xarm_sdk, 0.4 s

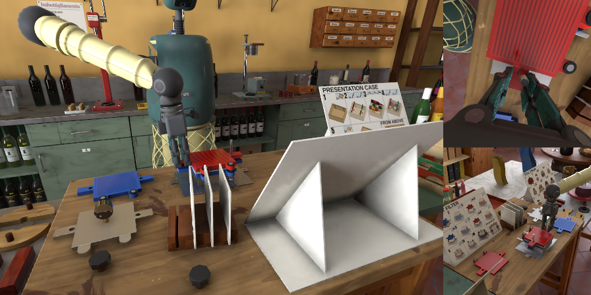R 760 -78 79, -2 10 -100, 99 11 -1, 28. Base. Camera 1468 -117 388, -91 22 -36, 23 97 0
arm.set_servo_cartesian([760.0, -78.0, 79.3, -179.5, -5.6, 96.5])
arm.set_gripper_position(210)
base.move(0.0, 0.0, 0.0)

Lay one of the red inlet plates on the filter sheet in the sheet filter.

arm.set_servo_cartesian([760.3, -78.4, 79.0, -179.5, -5.7, 96.5])
arm.set_gripper_position(317)
base.move(-0.1, 0.0, 0.0)
